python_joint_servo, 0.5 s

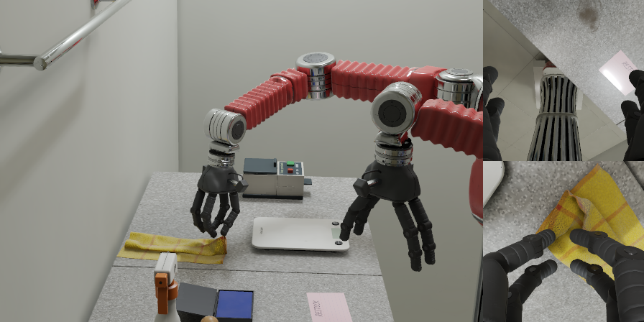R joints 91 82 -99 92 88 -72 11, 467 -562 914, 13 0 -99, 99 -2 13, 14, tips 18 -15 147, 18 14 147, -18 15 147, -18 -15 147. L joints 99 6 -80 71 -88 102 -25, 549 -26 1089, 0 0 -100, 0 -100 0, 126, tips 18 74 147, 18 -74 147, -18 -74 147, -18 74 147. Torso joints 451. Camera 1556 706 1656, -64 -69 -33, -74 67 2
right.servo_j([1.587, 1.425, -1.727, 1.600, 1.535, -1.253, 0.199])
right.gripper.move(0.014)
right.move_thumb(0.018, -0.015, 0.147)
right.move_index(0.018, 0.014, 0.147)
right.move_middle(-0.018, 0.015, 0.147)
right.move_ring(-0.018, -0.015, 0.147)
left.servo_j([1.719, 0.108, -1.399, 1.231, -1.537, 1.776, -0.435])
left.gripper.move(0.126)
left.move_thumb(0.018, 0.074, 0.147)
left.move_index(0.018, -0.074, 0.147)
left.move_middle(-0.018, -0.074, 0.147)
left.move_ring(-0.018, 0.074, 0.147)
torso.move(0.451)

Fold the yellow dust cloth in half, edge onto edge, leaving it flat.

right.servo_j([1.528, 1.396, -1.744, 1.560, 1.534, -1.176, 0.189])
right.move_index(0.018, 0.015, 0.147)
left.servo_j([1.719, 0.105, -1.400, 1.225, -1.537, 1.776, -0.438])
